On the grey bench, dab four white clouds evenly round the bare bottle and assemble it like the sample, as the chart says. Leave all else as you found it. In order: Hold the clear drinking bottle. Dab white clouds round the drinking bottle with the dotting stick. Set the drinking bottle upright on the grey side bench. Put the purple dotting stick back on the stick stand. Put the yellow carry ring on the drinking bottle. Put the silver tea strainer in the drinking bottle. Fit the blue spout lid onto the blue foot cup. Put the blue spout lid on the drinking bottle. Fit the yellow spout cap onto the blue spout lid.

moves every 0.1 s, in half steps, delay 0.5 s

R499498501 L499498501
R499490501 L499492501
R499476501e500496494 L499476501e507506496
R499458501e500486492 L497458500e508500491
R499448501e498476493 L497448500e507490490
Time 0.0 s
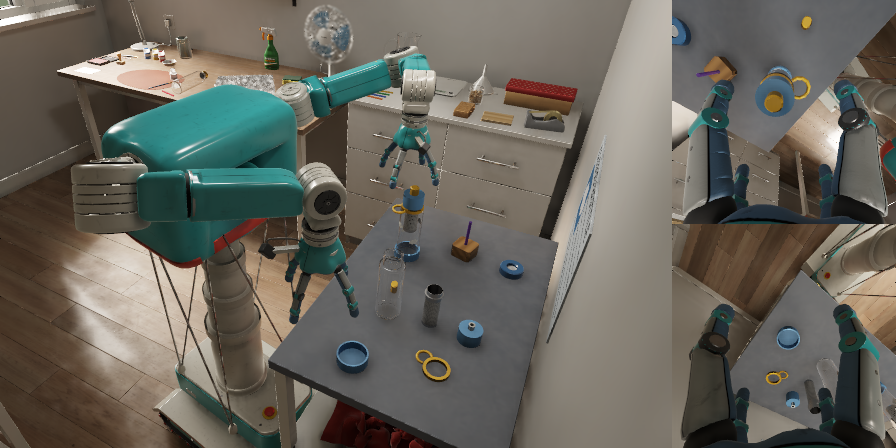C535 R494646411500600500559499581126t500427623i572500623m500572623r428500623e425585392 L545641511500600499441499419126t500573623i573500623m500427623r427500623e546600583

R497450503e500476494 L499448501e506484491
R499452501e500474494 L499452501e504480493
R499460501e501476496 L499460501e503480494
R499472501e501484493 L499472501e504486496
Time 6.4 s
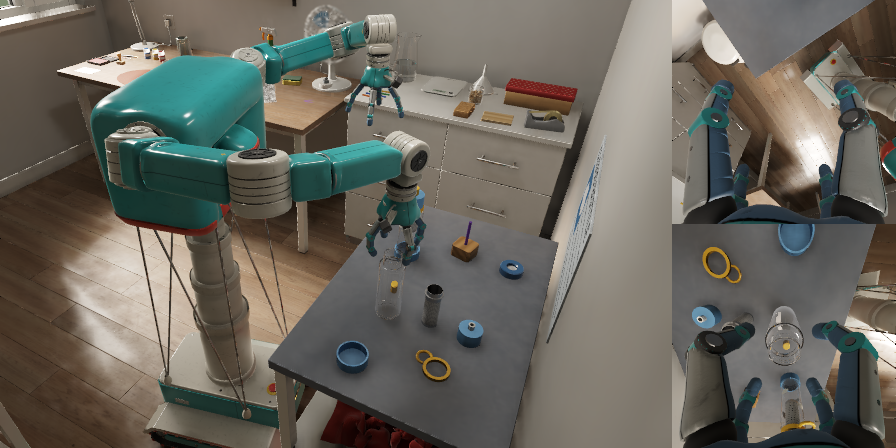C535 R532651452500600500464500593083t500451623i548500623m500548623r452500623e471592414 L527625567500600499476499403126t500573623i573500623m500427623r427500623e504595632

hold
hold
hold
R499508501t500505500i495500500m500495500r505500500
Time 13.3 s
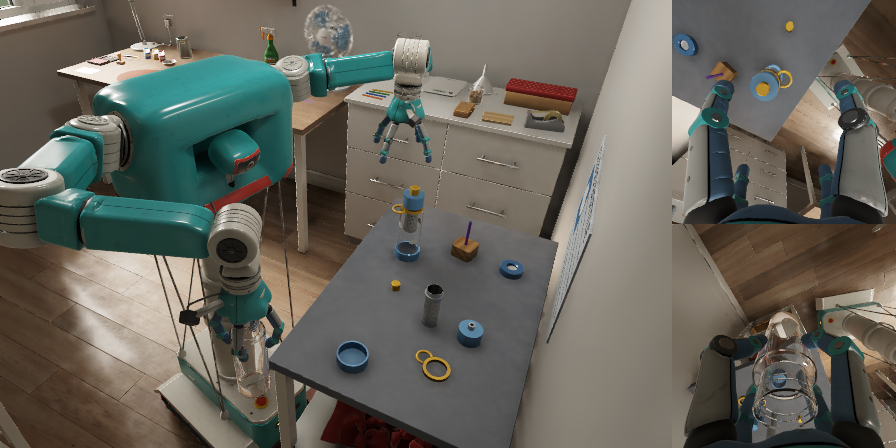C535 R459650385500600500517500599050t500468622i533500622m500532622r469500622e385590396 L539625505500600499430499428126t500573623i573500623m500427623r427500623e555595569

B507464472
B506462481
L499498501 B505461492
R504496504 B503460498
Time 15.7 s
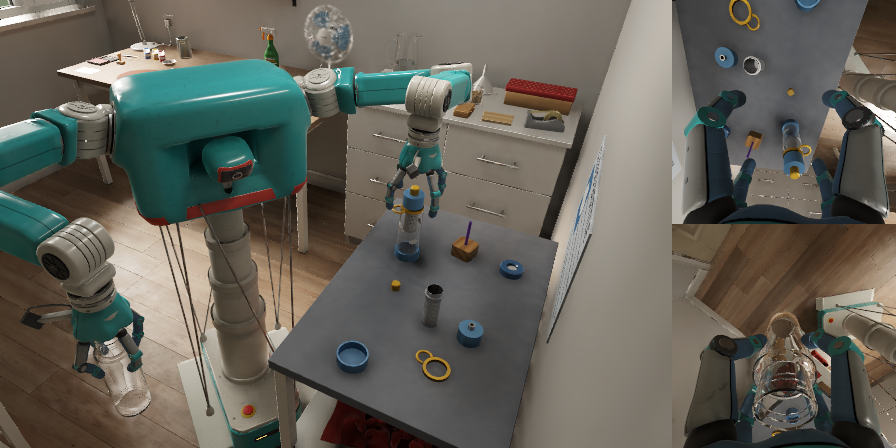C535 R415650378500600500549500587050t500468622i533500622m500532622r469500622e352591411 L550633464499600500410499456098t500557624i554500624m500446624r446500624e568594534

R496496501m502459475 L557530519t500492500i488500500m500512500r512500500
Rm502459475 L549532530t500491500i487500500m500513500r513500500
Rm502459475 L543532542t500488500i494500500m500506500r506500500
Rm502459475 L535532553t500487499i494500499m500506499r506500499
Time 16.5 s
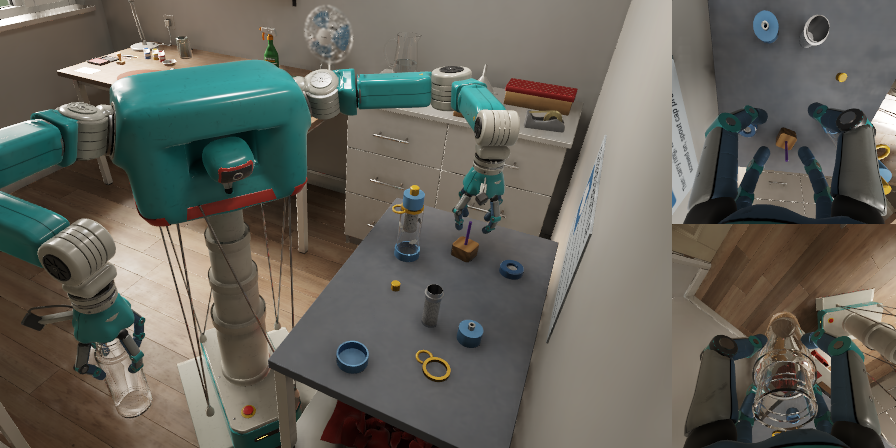C535 R415650378500600500549500587050t500468622i533500622m500532622r469500622e352591411 L579647470500600499410499456055t500539624i529500624m500471624r471500624e570599543

Rm502459475 L514540586t500489497i489500495m500511495r511500495
Rm502459475 L511534575t500504503i512500505m500488505r488500505
Rm502459475 L509526559t500502503
Rm502459475 L506518540
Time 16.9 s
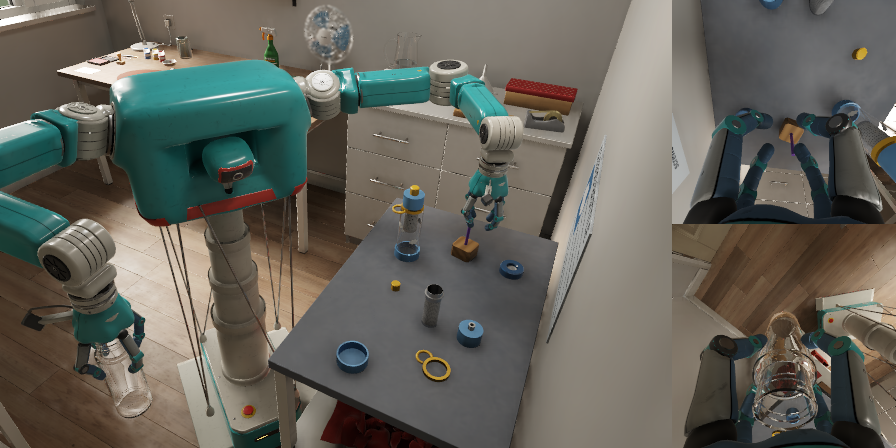C535 R415650378500600500549500587050t500468622i533500622m500532622r469500622e352591411 L585657486500600499410500456028t500525621i517500620m500483620r483500620e570598557

Rm502459475 L502510524t500501501
Rm502459475 L502502513
Rm502459475
Rm502459475
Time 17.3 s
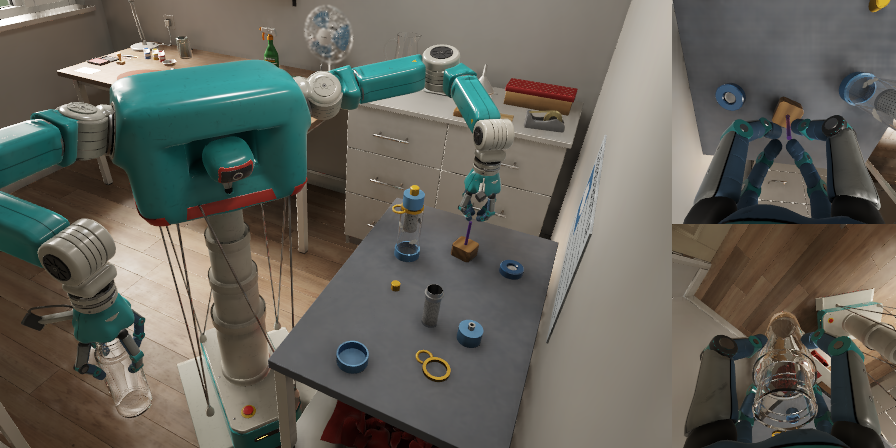C535 R415650378500600500549500587050t500468622i533500622m500532622r469500622e352591411 L588664500500600499410500456023t500521621i516500620m500484620r484500620e567593569

Rm502459475 L499498501
Rm502459475
Rm502459475
Rm502459475
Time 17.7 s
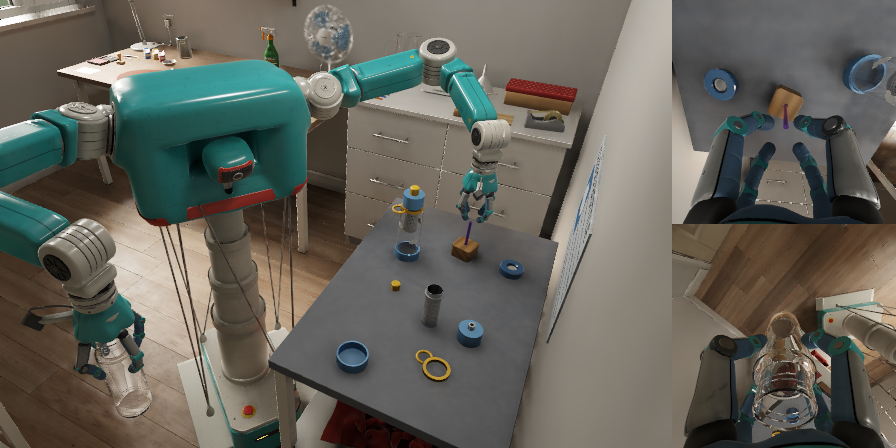C535 R415650378500600500549500587050t500468622i533500622m500532622r469500622e352591411 L588667505500600499410500456033t500523623i524500623m500477623r476500623e566592571

Rm502459475
Rm502459475
Rm502459475
Rm502459475
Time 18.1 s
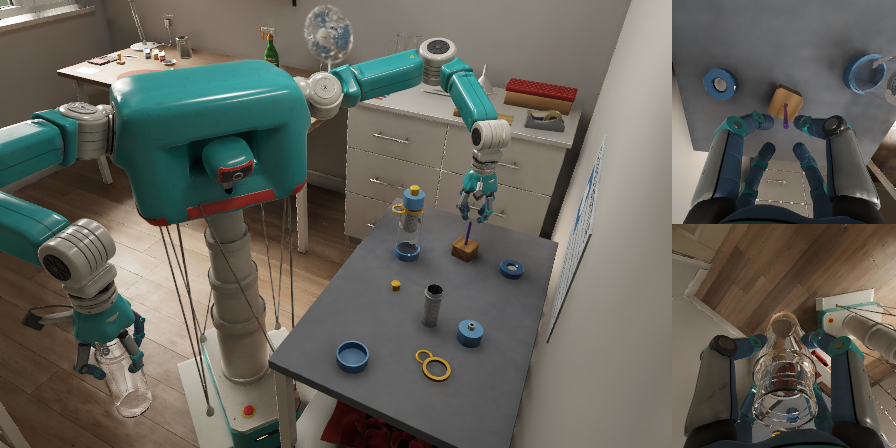C535 R415650378500600500549500587050t500468622i533500622m500532622r469500622e352591411 L588667505500600499410500456033t500523623i524500623m500477623r476500623e566592571

Rt500530486m502459475 L499496501
Rm502459475
Rm502459475
Rm502459475 L500496503
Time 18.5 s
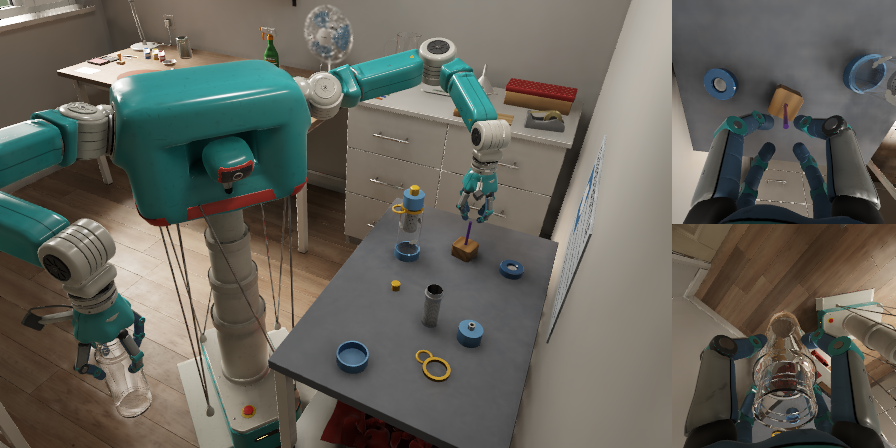C535 R415650378500600500549500587050t500468622i533500622m500532622r469500622e352591411 L588667505500600499410500456033t500523623i524500623m500477623r476500623e566592571

Rm502459475
Rm502459475 L500502503t500495500i496500500m500504500r504500500
Rm502459475 L497510503
Rm502459475 L496522504t500495500i496500500m500504500r504500500
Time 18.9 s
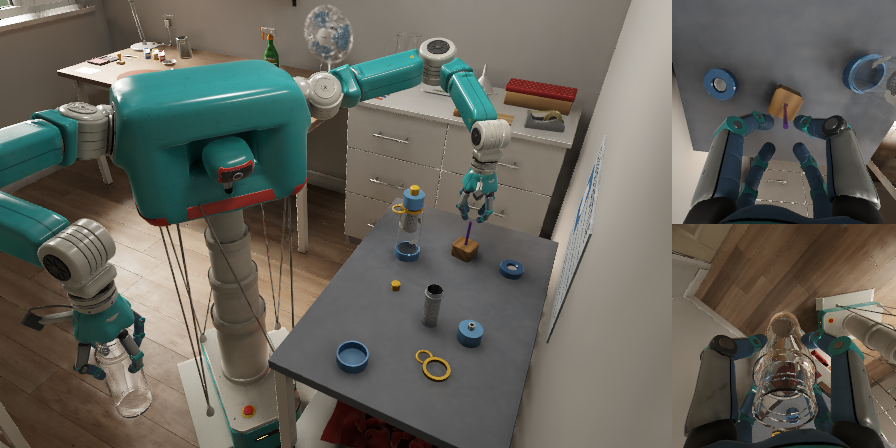C535 R415650378500600500549500587050t500468622i533500622m500532622r469500622e352591411 L588666505500600499410500456033t500523623i524500623m500477623r476500623e566592571

Rm502459475 L496530504t500497499i497500499m500503499r503500499
Rm502459475 L497532503t500491495i487500494m500513494r513500494
Rm502459475 L497526503t500498499i497500499m500503499r503500499
Rm502459475 L500520503t500494498i491500497m500509497r509500497
Rm502459475 L500512503t500491496i488500494m500512494r512500494
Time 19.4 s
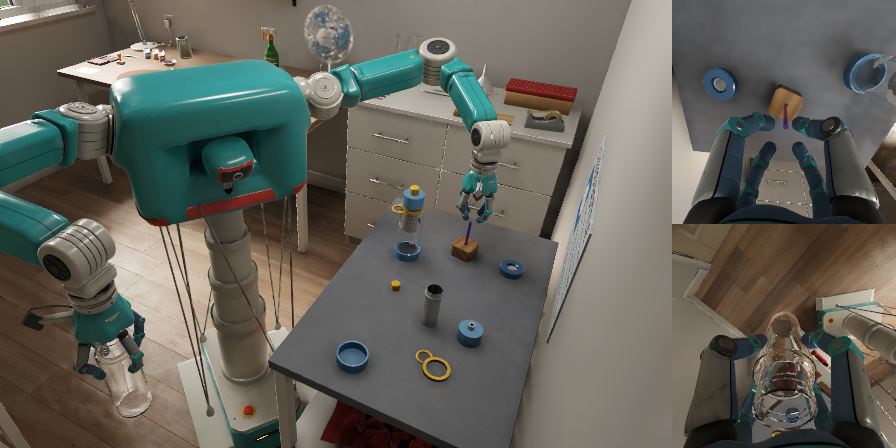C535 R415650378500600500549500587050t500468622i533500622m500532622r469500622e352591411 L588668505500600499410500456026t500519623i521500623m500479623r479500623e566593571

Rm502459475 L499504501t500504502i505500503m500495503r495500503
Rm502459475 Lt500508504
Rm502459475 Lt500510504i510500505m500489505r490500505
Rm502459475 L500498500t500504501i504500502m500495502r496500502
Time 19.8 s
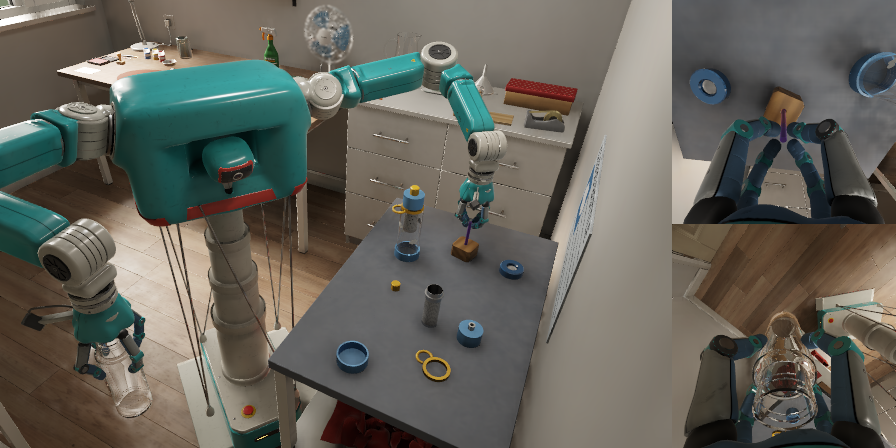C535 R415650378500600500549500587050t500468622i533500622m500532622r469500622e352591411 L587675505500600499410500456014t500514621i514500620m500487620r486500620e567595570

Rm502459475 Lt500501500m500499500
Rm502459475 Lt500499500
Rm502459475
Rm502459475r540499477
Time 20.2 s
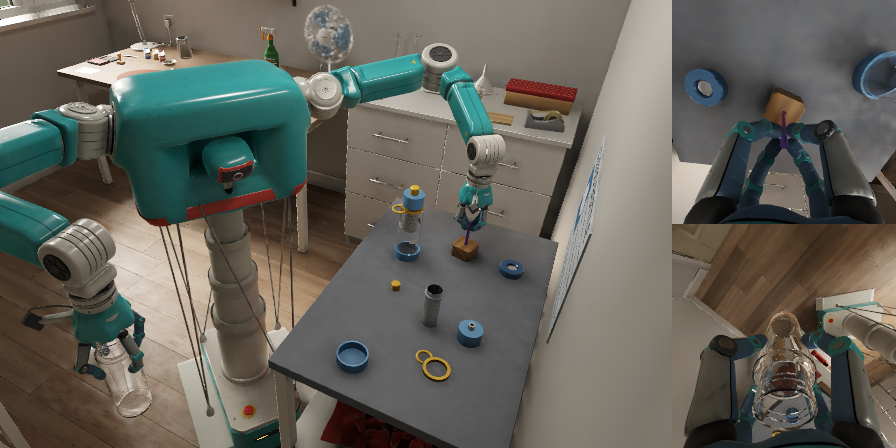C535 R415650378500600500549500587050t500468622i533500622m500532622r469500622e352591411 L587676505500600499410500456018t500516623i516500622m500485622r484500622e567596570

Rm502459475r540499477
Rm502459475r540499477
Rm503459475r540499477
Rm503459475r540499477
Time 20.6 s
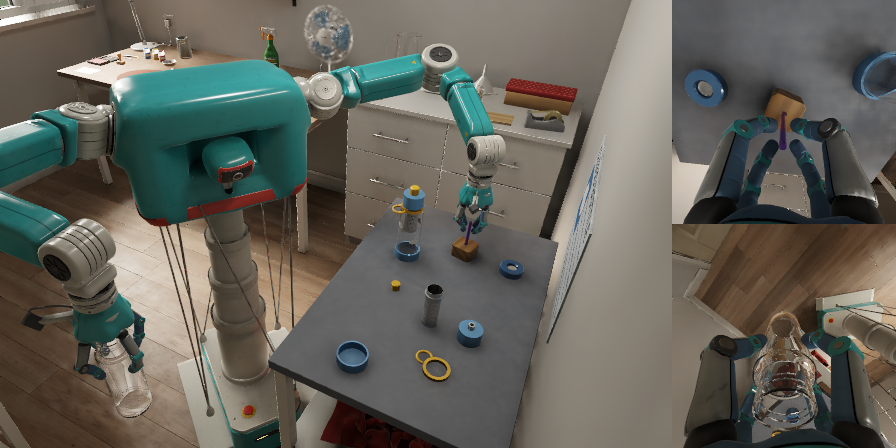C535 R415650378500600500549500587050t500468622i533500622m500532622r469500622e352591411 L588676505500600499410500456022t500518623i518500624m500482623r482500623e567596570

Rm503459475r540499477
Ri458499475m503459475r540499477
Ri458499475m503459475r540499477
Ri458499475m503459475r540499477 Lt500499500i498500500r502500500
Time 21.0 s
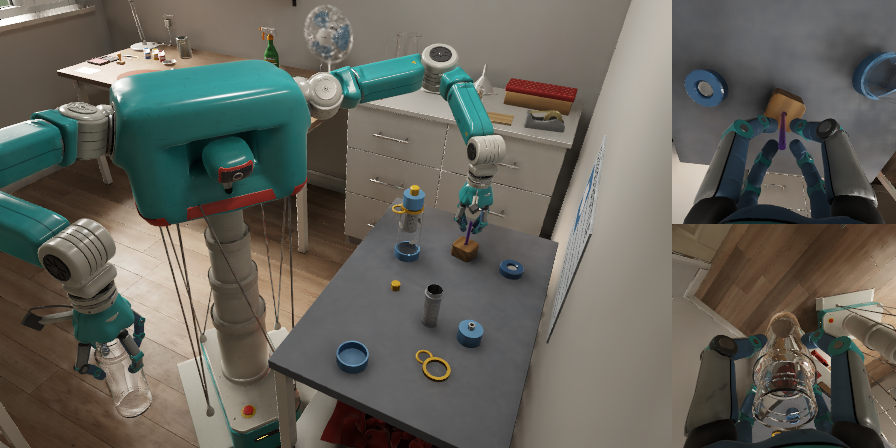C535 R415650378500600500549500587050t500468622i533500622m500532622r469500622e352591411 L588676505500600499410500456022t500518623i518500624m500482623r482500623e567596570

Ri458499475m503459475r540499477 Lt500495500i494500500m500504501r506500500
Ri458499475m503459475r540499477 Lt500495500
Ri458499475m503459475r540499477 Lt500494500i494500500m500505500r506500500
Ri458499475m503459475r540499477 Lt500494499i494500499m500507499r506500499
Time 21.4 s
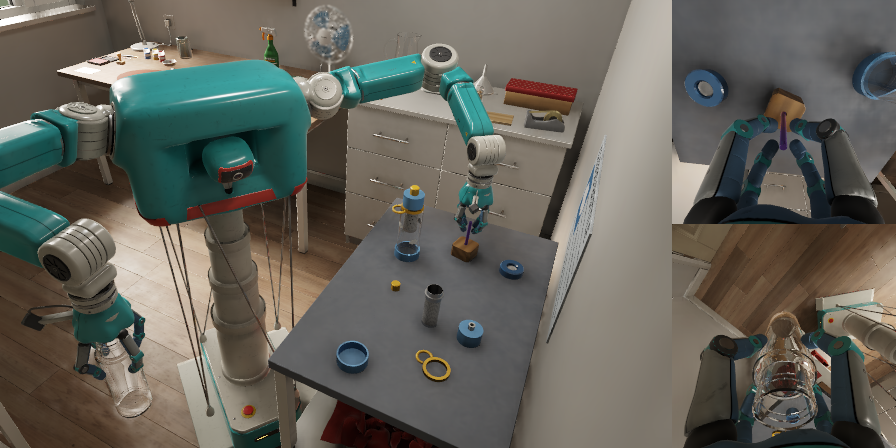C535 R415650378500600500549500587050t500468622i533500622m500532622r469500622e352591411 L588676505500600499410500456022t500518623i518500624m500482623r482500623e567596570

Ri458499475m503459475r540499477 Lt500494499i494500499m500506499r506500499
Ri458499475m503459475r540499477 Lt500495500i494500500m500506500r506500500
Ri458499475m503459475r540499477 Li498500500m500501500r502500500
Ri458499475m503459475r540499477 Lt500492494i486500491m500514491r514500491
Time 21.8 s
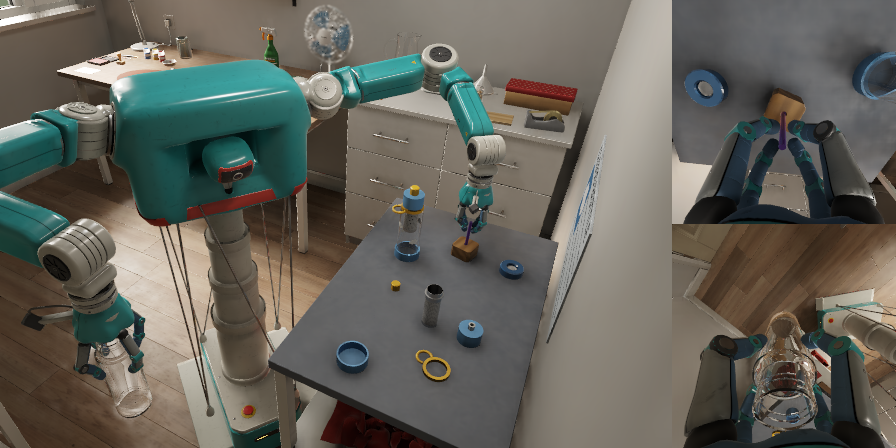C535 R415650378500600500549500587050t500468622i533500622m500532622r469500622e352591411 L588676505500600499410500456015t500513623i514500624m500485624r486500624e567596570

Ri458499475m503459475r540499477 Lt500484488i474500480m500526481r526500480
Ri458499475m503459475r540499477 Lt500479482i468500471m500532472r532500471
Ri458499475m503459475r540499477 Lt500479484i469500473m500530474r531500473
Ri458499475m503459475r540499477 Lt500480485i470500474m500530475r530500474
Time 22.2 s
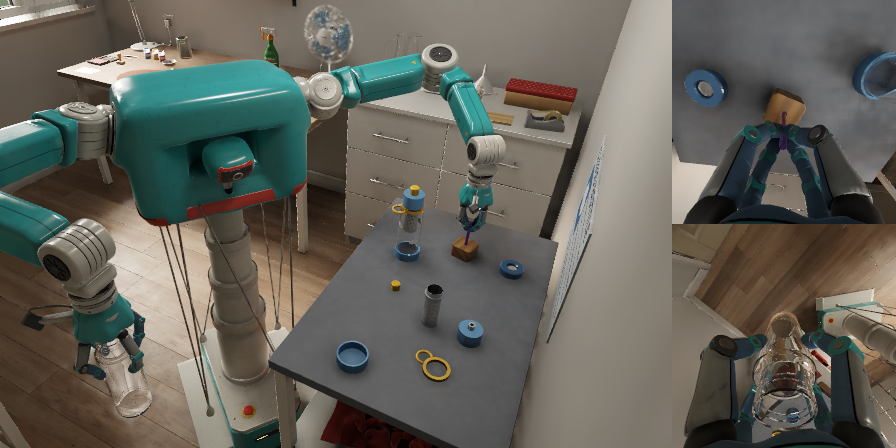C535 R415650378500600500549500587050t500468622i533500622m500532622r469500622e352591411 L588676505500600499410500456005t500508624i509500624m500490624r491500624e567596570

Ri458499475m503459475r540499477
Ri458499475m503459475r540499477
Ri458499475m503459475r540499477
R504496507i458499475m503459475r540499477 L499490501
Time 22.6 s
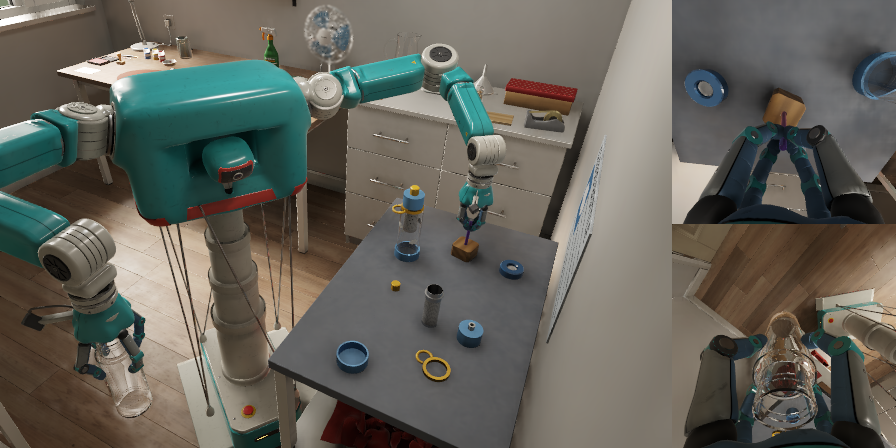C535 R415650378500600500549500587050t500468622i533500622m500532622r469500622e352591411 L588676505500600499410500456001t500506621i507500622m500492622r493500622e567596570

R513498513501502499500i458499475m503459475r540499477 L500480503
R530500526504508493500i458499475m503459475r540499477 L500466503
R547502540508514489500i458499475m503459475r540499477 L499454501
R562504551511520483500i458499475m503459475r540499477 L507452496501496501500
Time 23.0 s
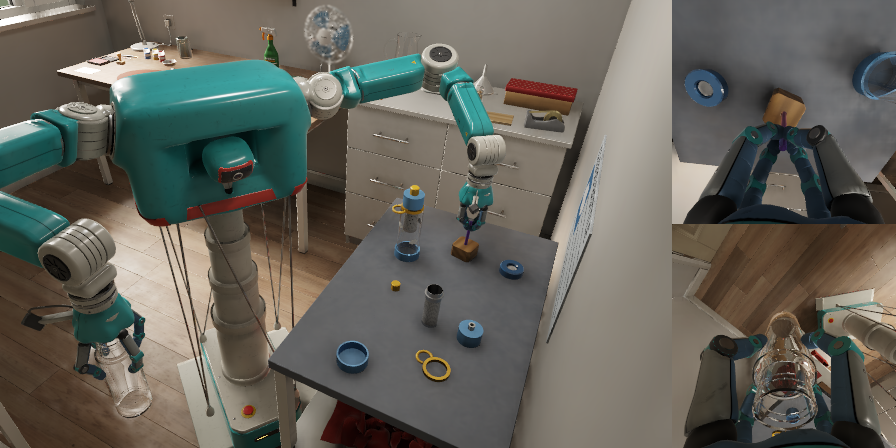C535 R415650378500600500549500587050t500468622i533500622m500532622r469500622e352591411 L588676505500600499410500456001t500506621i507500622m500492622r493500622e567596570

R573504560517526477500i458499475m503459475r540499477 L520462488501488501500
R579506565524532473500i458499475m503459475r540499477 L539478471500474500500
R580508567529536470500i458499475m503459475r540499477 L559492460501458499500
R579508565535540470500i458499475m503459475r540499477 L569502452501448499500
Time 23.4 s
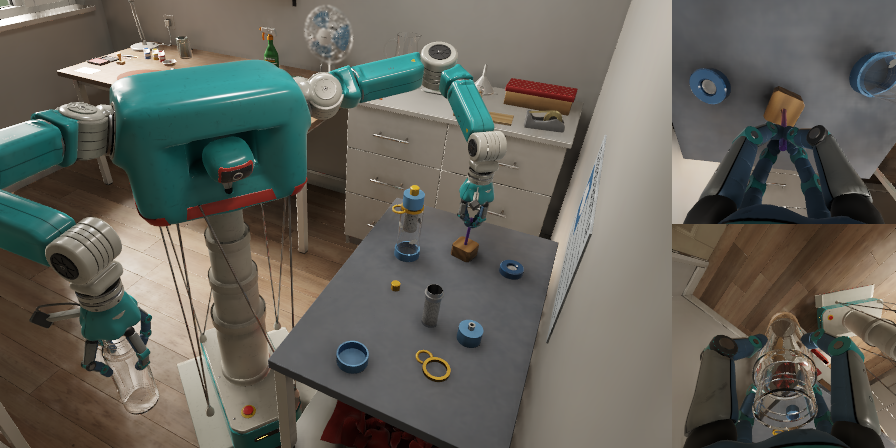C535 R420651382503600502552497585050t500468622i533500622m500532622r469500622e354591410 L588672505500600499410500456001t500506621i507500622m500492622r493500622e566593571

R576508563539542471500i458499475m503459475r540499477 L571508449500442500500
R574508561542540471500i458499475m503459475r540499477 L566510455499448499500
R572508561546538472500i458499475m503459475r540499477 L556508462500462497500
R570508560551536474500i458499475m503459475r540499477 L539504474500476497500
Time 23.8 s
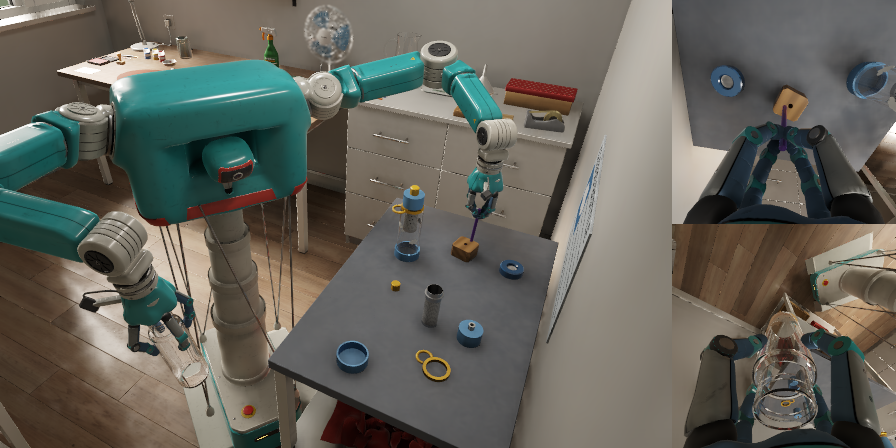C535 R436653395522597514566475571050t500468622i533500622m500532622r469500622e357596409 L594665501500600500417500444001t500506621i507500622m500492622r493500622e568597565

R569506558552534475500i458499475m503459475r540499477 L524502484500488500500
R570508560553530477500i458499475m503459475r540499477 L513500493
R573508563555528478500i458499474m503459475r540499477
R575510564556524479500i458499474m503459475r540499477 L500498500500500497500
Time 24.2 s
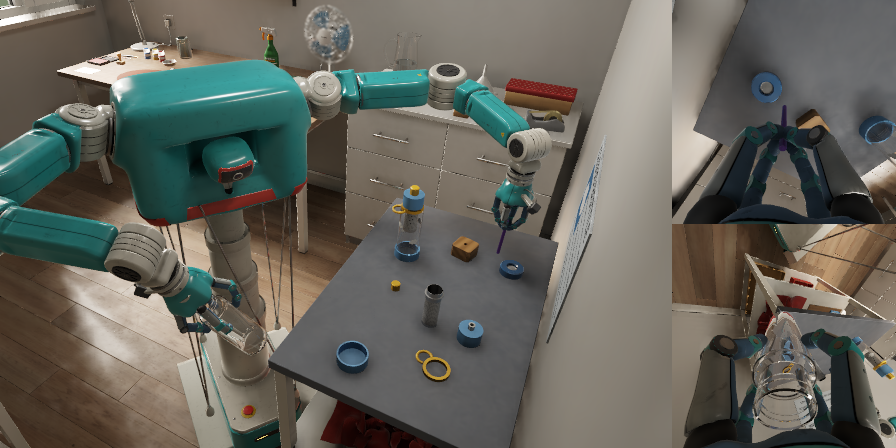C535 R454655408548583530574444537050t500468622i533500622m500532622r469500622e359606408 L608667491499600500445499417001t500506621i507500622m500492622r493500622e571605550

R576508565559520479500i458499474m503459475r540499477
R579510565559516482500i458499475m503459475r540499477
R580510567555512484500i458499475m503459475r540499477
R580508567549508487500i458499474m503459475r540499477
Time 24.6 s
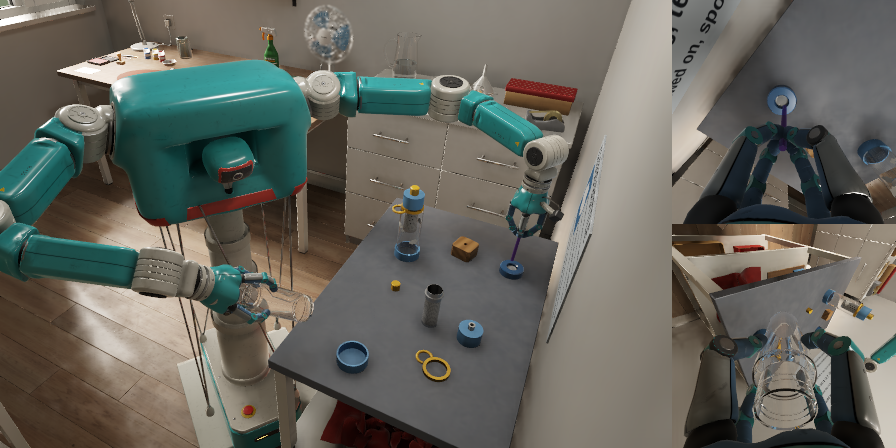C535 R470657421569557544566425493050t500468622i533500622m500532622r468500622e363620409 L613668487499600500452500412001t500506621i507500622m500492622r493500622e571607545

R576508565542506488500i458499474m503459475r540499477
R566506558532504490500i458499474m503459475r540499477
R556504549524502493500i458499474m503459475r540499477 Lt500481486
R539502535514500497500i458499474m503459475r540499477
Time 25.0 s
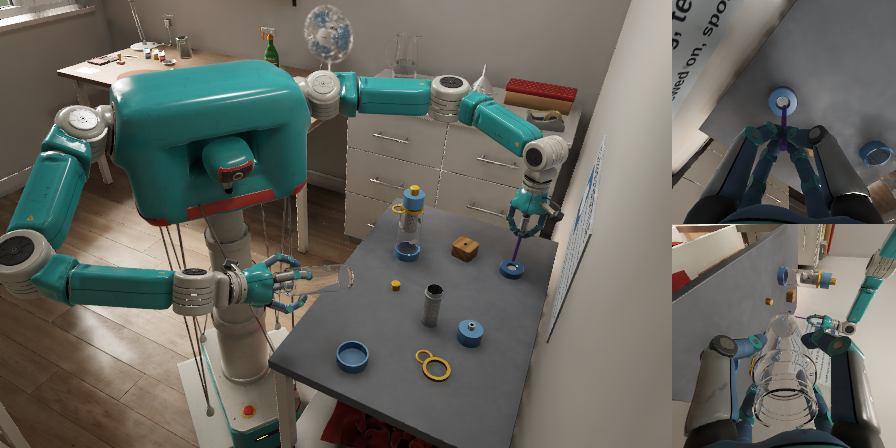C535 R487659435582526552553430452050t500468622i533500622m500532622r468500622e374640416 L613668487500600500452500412001t500506621i507500622m500492622r493500622e571607546

R523500522507500498500i458499474m503459475r540499477
R511498511i458499474m503459475r540499477
R504496507501500499500i458499474m503459475r540499477
R500496503i458499474m503459475r540499477
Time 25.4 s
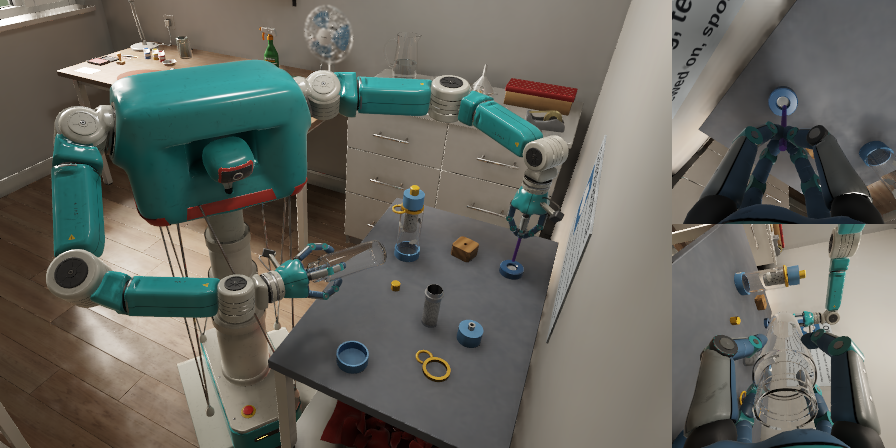C535 R503661447585504553546443432050t500468622i533500622m500532622r468500622e387653426 L613668487500600500452500412001t500506621i507500622m500492622r493500622e571607546

Ri458499474m503459475r540499477
Ri458499474m503459475r540499477
Ri458499474m503459475r540499477
Ri458499474m503459475r540499477
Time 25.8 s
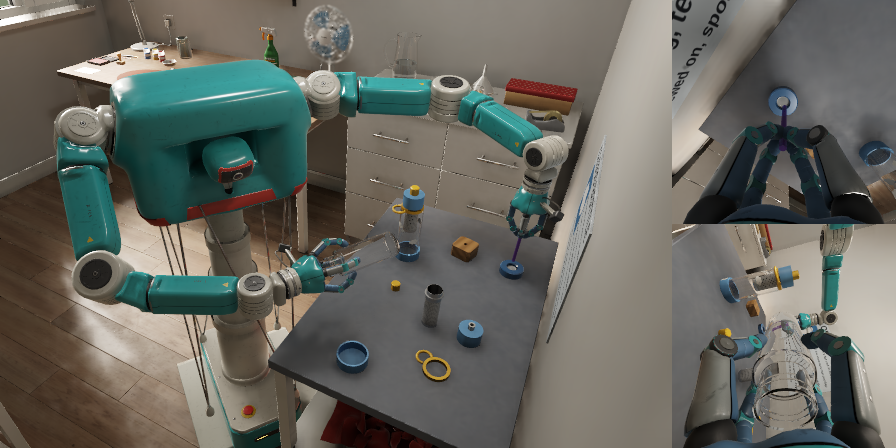C535 R508661451585501553545446429050t500468622i533500622m500532622r468500622e391654428 L613668487500600500452500412001t500506621i507500622m500492622r493500622e571607546

Ri458499474m503459475r540499477
Ri458499474m503459475r540499477
Ri458499474m503459475r540499477
Ri458499474m503459475r540499477 L500498503
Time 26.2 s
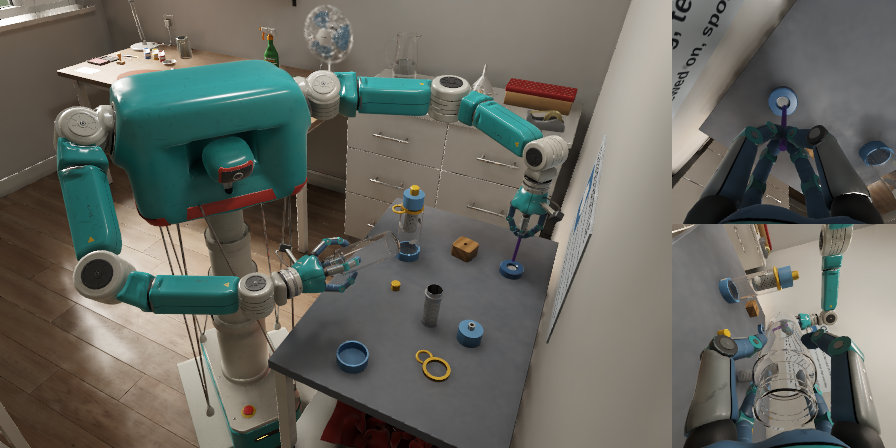C535 R508661451585500553545446429050t500468622i533500622m500532622r468500622e391655429 L613668487500600500452500412001t500506621i507500622m500492622r493500622e571607546

Ri458499474m503459475r540499477 L501508504
Ri458499474m503459475r540499477 L503522506
Ri458499474m503459475r540499477 L503530503
Ri458499474m503459475r540499477 L503532503
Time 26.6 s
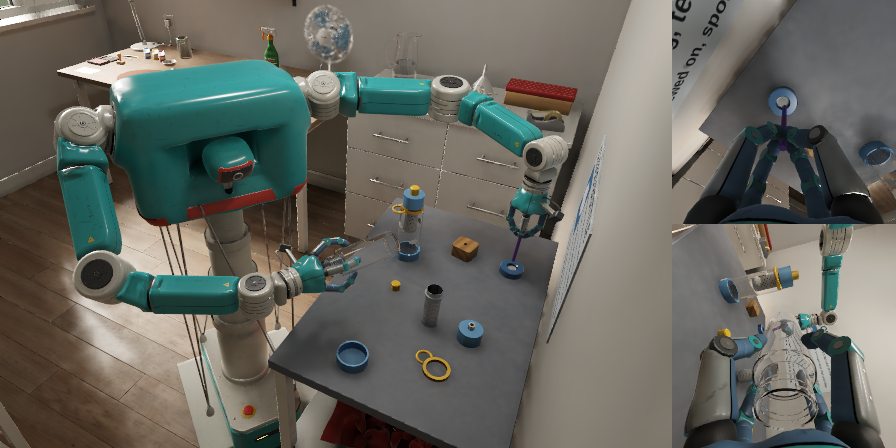C535 R508661451585500553545446429050t500468622i533500622m500532622r468500622e391655428 L613668487500600500452500412001t500506621i507500622m500492622r493500622e571607546

Ri458499474m503459475r540499477 L500524503
Ri458499474m503459475r540499477 L499514501
Ri458499474m503459475r540499477 L499504501
Ri458499474m503459475r540499477
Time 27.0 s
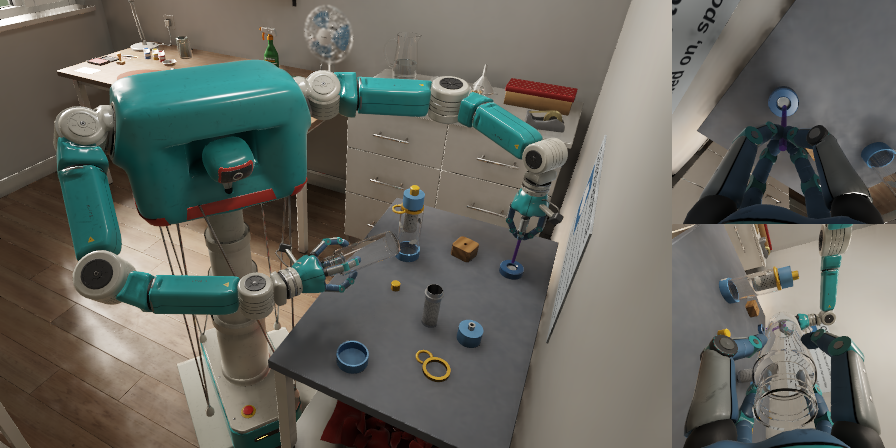C535 R508661451585501553545446429050t500468622i533500622m500532622r468500622e391655428 L614673487500600500452500412001t500506621i507500622m500492622r493500622e571609545

Ri458499474m503459475r540499477
Ri458499474m503459475r540499477
Ri458499474m503459475r540499477
Ri458499474m503459475r540499477
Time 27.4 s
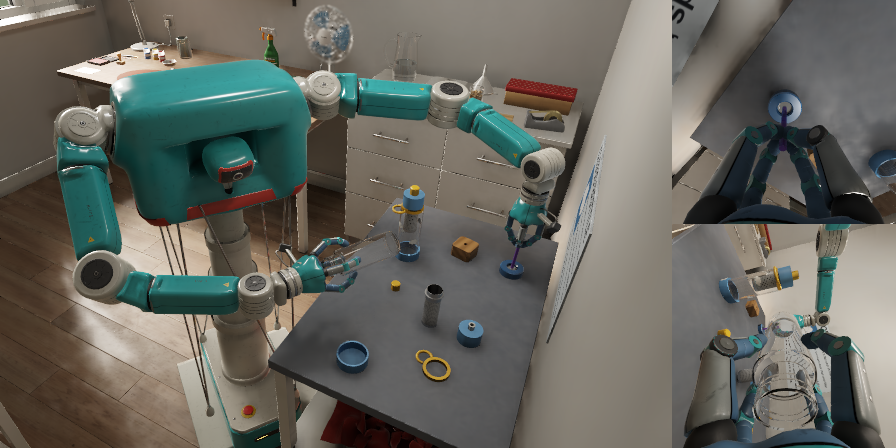C535 R507661451585500553545446429050t500468622i533500622m500532622r468500622e391654428 L614676487500600500452500412001t500506621i507500622m500492622r493500622e571611545

Ri458499474m503459475r540499477 L500500503
Ri458499474m503459475r540499477 L500490503
Ri458499474m503459475r540499477 L497476503
Ri458499474m503459475r540499477 L493458499i470499473r530499473
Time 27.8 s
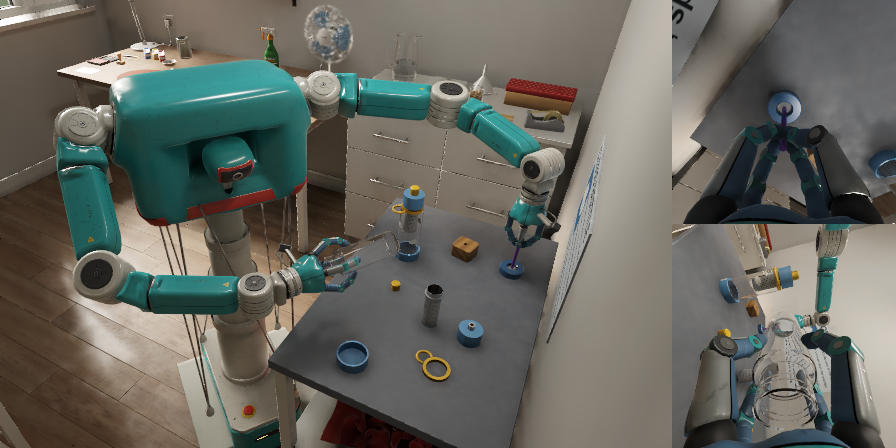C535 R507661451585500553545446429050t500468622i533500622m500532622r468500622e391655428 L614676487501600500452500412001t500506621i507500622m500492622r493500622e571611545

Ri458499474m503459475r540499477 L483446492
Ri458499474m503459475r540499477 L467442479
Ri458499474m503459475r540499477 L449442467
Ri458499474m503459475r540499477 L433446457
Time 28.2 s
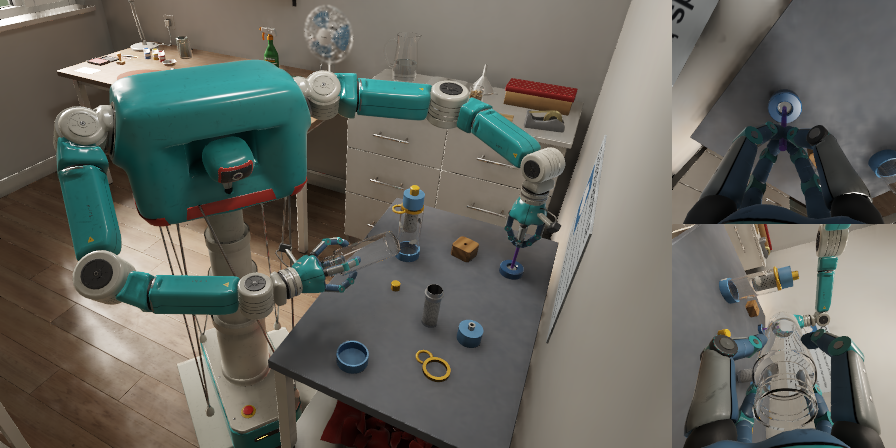C535 R508662451585501553545446429050t500468622i533500622m500532622r468500622e391655428 L614674488500600500452500412001t500506621i507500622m500492622r493500622e571610545

Ri458499474m503459475r540499477 L426446453
Ri458499474m503459475r540499477 L421448449
Ri458499474m503459475r540499477 L420450450
Ri458499474m503459475r540499477 L419450452
